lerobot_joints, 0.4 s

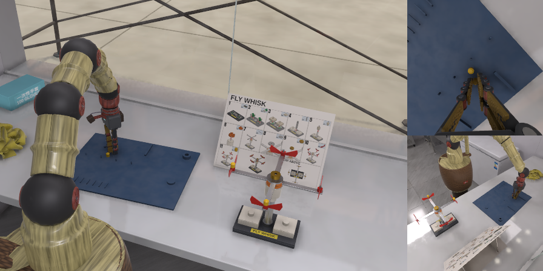R joints -22 46 26 63 0 44 60, 694 262 29, 0 0 -100, 61 79 0, 13. Torso joints 261. Base. Camera -560 -587 1094, 78 29 -55, 37 -93 4
{"j1.pos": -21.6, "j2.pos": 46.0, "j3.pos": 26.2, "j4.pos": 63.1, "j5.pos": -0.3, "j6.pos": 44.3, "j7.pos": 59.6, "grip.pos": 10, "t1.pos": 261.5, "forward.pos": 0.0, "left.pos": 0.0, "turn_left.pos": 0.0}

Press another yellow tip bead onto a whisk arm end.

{"j1.pos": -20.2, "j2.pos": 42.7, "j3.pos": 26.7, "j4.pos": 65.6, "j5.pos": -0.1, "j6.pos": 44.2, "j7.pos": 59.6, "grip.pos": 5, "t1.pos": 261.5, "forward.pos": 0.0, "left.pos": -0.1, "turn_left.pos": 0.0}
